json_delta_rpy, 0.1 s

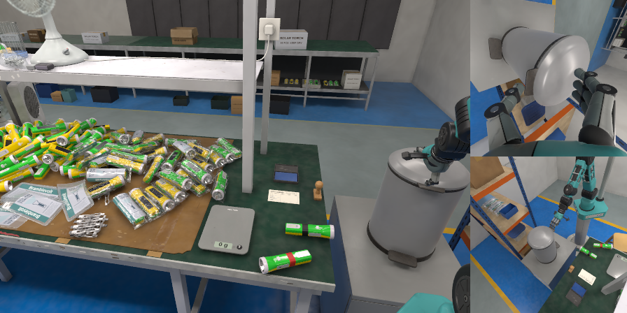R 320 -386 426, 35 -52 -78, 62 -50 61, 74, tips 0 -45 121, 19 43 123, 0 43 123, -19 43 123. Camera 49 505 921, 70 -48 -52, -57 -82 -1

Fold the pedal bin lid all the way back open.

{"arm": {"position": {"x": -8.5, "y": -3.8, "z": -8.4}, "rotation": {"roll": 0.4, "pitch": -2.1, "yaw": -3.3}}}
